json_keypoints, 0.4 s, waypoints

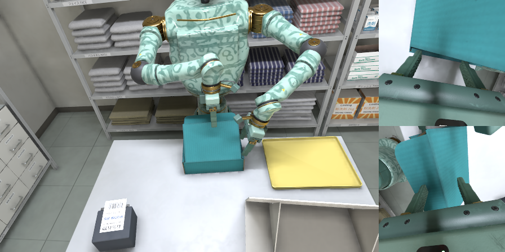R 498 5 197, 13 0 -99, 99 2 13, 63. L 537 116 85, 1 -37 -93, -100 -2 0, 81. Base. Camera 1234 9 827, -74 -10 -66, -3 99 -11
{"right": {"points": [483.0, 4.8, 316.1, 457.0, 4.3, 191.9, 539.2, 5.6, 202.3]}, "left": {"points": [535.5, 160.9, 196.8, 486.3, 115.3, 85.4, 586.8, 117.1, 85.5]}, "base": [0.0, 0.0, 0.000]}

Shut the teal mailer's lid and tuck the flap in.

{"right": {"points": [481.0, 3.6, 283.1, 454.2, 4.0, 159.0, 536.5, 5.3, 169.0]}, "left": {"points": [534.5, 159.9, 184.4, 484.4, 116.4, 72.5, 584.7, 117.9, 72.0]}, "base": [0.0, -0.1, 0.000]}
